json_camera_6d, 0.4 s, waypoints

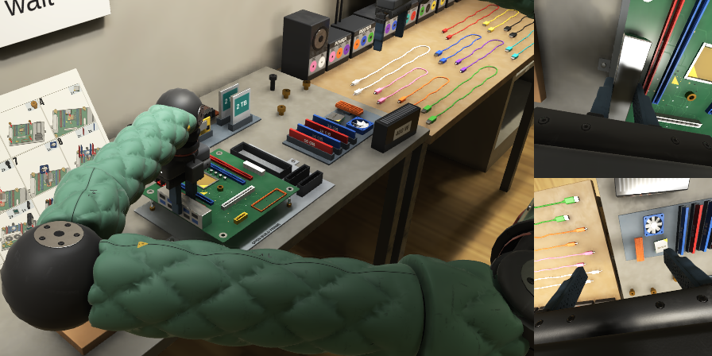R 316 -361 1567, -3 82 57, -60 44 -67, 110. L -168 51 1219, -4 82 57, 64 -42 65, 27. Camera 823, 3 -82 -57
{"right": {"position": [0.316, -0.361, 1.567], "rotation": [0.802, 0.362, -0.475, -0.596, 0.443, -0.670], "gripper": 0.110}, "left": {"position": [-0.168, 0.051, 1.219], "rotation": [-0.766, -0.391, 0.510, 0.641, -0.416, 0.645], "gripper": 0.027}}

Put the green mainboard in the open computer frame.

{"right": {"position": [0.318, -0.361, 1.569], "rotation": [0.802, 0.361, -0.476, -0.596, 0.441, -0.671], "gripper": 0.110}, "left": {"position": [-0.167, 0.051, 1.221], "rotation": [-0.766, -0.389, 0.512, 0.643, -0.425, 0.638], "gripper": 0.000}}
